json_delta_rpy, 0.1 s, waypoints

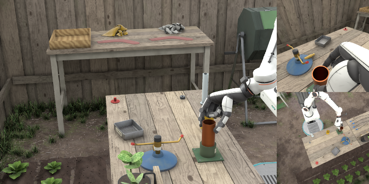R 583 445 140, 45 38 -81, 64 -77 0, 33, tips 21 29 177, 21 102 178, 9 64 89, -14 61 79, -31 59 72. Base. Camera 911 1883 890, -3 -92 -38, -100 4 -3

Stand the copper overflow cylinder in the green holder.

{"arm": {"position": {"x": 0.2, "y": -0.8, "z": -0.5}, "rotation": {"roll": 0.3, "pitch": -0.8, "yaw": 0.0}, "grip": 0.34, "thumb": {"thumb_x": 0.0, "thumb_y": -8.9, "thumb_z": 0.0}, "index": {"index_x": 0.0, "index_y": 10.2, "index_z": 0.0}, "middle": {"middle_x": 0.0, "middle_y": -2.1, "middle_z": 9.7}, "ring": {"ring_x": 0.0, "ring_y": -2.1, "ring_z": 5.2}, "little": {"little_x": 0.4, "little_y": -2.1, "little_z": 4.7}}, "base": {"forward": -0.4, "left": -0.3, "turn_left": 0.0}}
